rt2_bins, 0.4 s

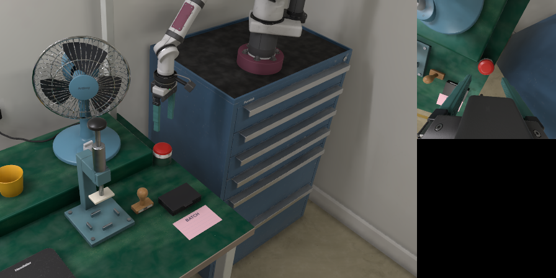R 379 -308 923, 0 0 -100, -91 41 0, 71. Camera 1595 -179 1788, -80 1 -60, -5 99 9

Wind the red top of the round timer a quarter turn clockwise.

1 128 128 128 128 128 128 30
